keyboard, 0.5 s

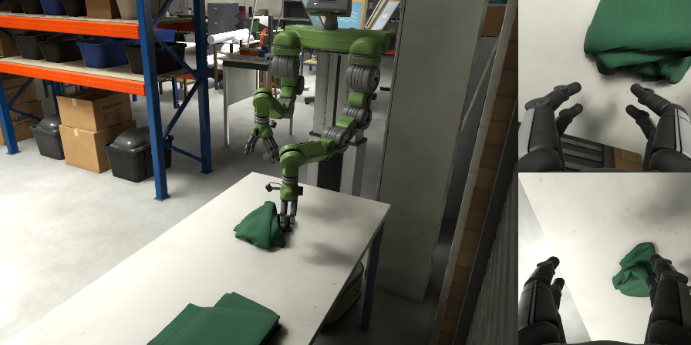R 19 685 1731, 0 100 0, 78 0 -63, 126, tips 18 -74 147, 18 74 147, -18 74 147, -18 -74 147. L 119 812 1401, 0 100 0, 16 0 99, 71, tips 18 45 147, 18 -42 147, -18 -42 147, -18 43 147. Base. Camera 1702, 0 41 91, 100 -1 0

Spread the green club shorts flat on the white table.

L> a10 f25 w5 e18 z2 thumb 0 -4 0 index 0 3 0 middle 0 3 0 ring 0 -3 0
